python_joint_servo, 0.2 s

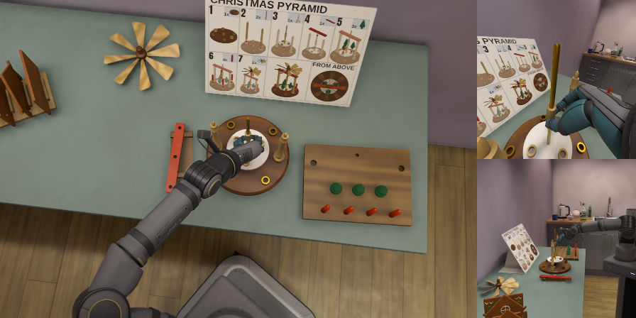R joints -30 63 -89 121 55 25 67, 335 -383 169, 44 -43 -79, -69 -72 2, 3, tips 12 29 104, 13 52 105, 6 38 53. Torso joints 593. Base. Camera 124 -114 1192, 18 -20 -96, -76 -65 -1
arm.servo_j([-0.516, 1.106, -1.554, 2.114, 0.961, 0.432, 1.163])
arm.gripper.move(0.003)
arm.move_thumb(0.012, 0.029, 0.104)
arm.move_index(0.013, 0.052, 0.105)
arm.move_middle(0.006, 0.038, 0.053)
torso.move(0.593)
base.move(0.000, 0.000, 0.000)

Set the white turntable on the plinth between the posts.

arm.servo_j([-0.519, 1.105, -1.565, 2.112, 0.955, 0.441, 1.163])
arm.gripper.move(0.000)
arm.move_thumb(0.013, 0.042, 0.100)
arm.move_index(0.015, 0.039, 0.100)
